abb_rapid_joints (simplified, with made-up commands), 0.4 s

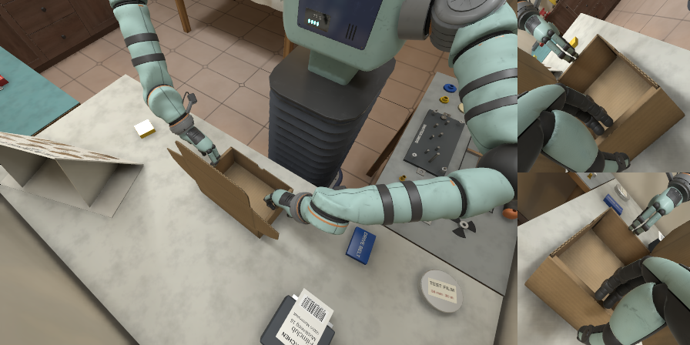R joints 97 52 -128 98 -12 22 76, 439 -141 92, 0 1 -100, 7 100 1, 32, tips 13 17 105, 18 61 105, 3 61 104. L joints 61 54 -72 94 118 -55 -37, 448 122 92, 0 -1 -100, 0 100 -1, 32, tips 13 -17 104, 18 -62 105, 4 -61 104. Torso joints 305. Base. Camera 660 217 684, -39 -31 -87, -59 80 -2
T_ROB_R: MoveAbsJ [97.5,51.9,-128.3,97.6,-11.6,22.3,76.3], v10, fine, tool0;
T_ROB_R: g_MoveTo 31.8;
T_ROB_R: Set_thumb [12.5,16.7,104.6];
T_ROB_R: Set_index [17.5,61.4,104.5];
T_ROB_R: Set_middle [3.1,60.9,104.3];
T_ROB_L: MoveAbsJ [60.7,53.8,-72.1,94.0,118.4,-55.2,-37.3], v10, fine, tool0;
T_ROB_L: g_MoveTo 31.7;
T_ROB_L: Set_thumb [12.5,-17.1,104.5];
T_ROB_L: Set_index [18.0,-61.7,105.3];
T_ROB_L: Set_middle [3.7,-61.2,103.8];
Set_torso [304.8];
Set_base [0.0,0.0,0.0];

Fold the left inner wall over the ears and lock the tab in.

T_ROB_R: MoveAbsJ [95.0,51.2,-127.2,95.1,-11.7,23.0,75.0], v30, fine, tool0;
T_ROB_R: g_MoveTo 33.3;
T_ROB_R: Set_thumb [12.6,16.8,104.6];
T_ROB_R: Set_index [18.1,62.4,106.0];
T_ROB_R: Set_middle [3.5,62.4,105.6];
T_ROB_L: MoveAbsJ [59.4,52.3,-71.7,91.1,118.9,-55.3,-39.7], v30, fine, tool0;
T_ROB_L: g_MoveTo 32.4;
T_ROB_L: Set_thumb [12.6,-17.3,104.5];
T_ROB_L: Set_middle [3.8,-61.6,105.4];
Set_torso [303.3];
